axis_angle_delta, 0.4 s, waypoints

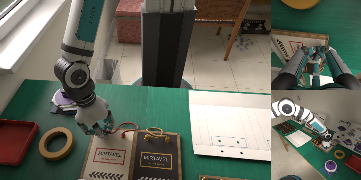R 609 -330 43, 14 15 -98, -51 86 6, 6, tips 0 -9 147, 10 -3 147, 7 10 147, -6 10 147, -10 -2 147. Base. Camera 929 -216 615, -66 1 -76, 5 100 -3

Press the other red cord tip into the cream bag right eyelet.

position: 0.0 0.2 -1.1; rotation: 0.97 -0.02 0.26 0.1; gripper: 3.3; thumb: 0.0 2.9 -2.2; index: -3.8 1.2 -3.4; middle: -2.3 -3.1 -3.3; ring: 2.2 -3.2 -3.3; little: 3.7 1.1 -3.4
base: 0.0 0.0 0.0
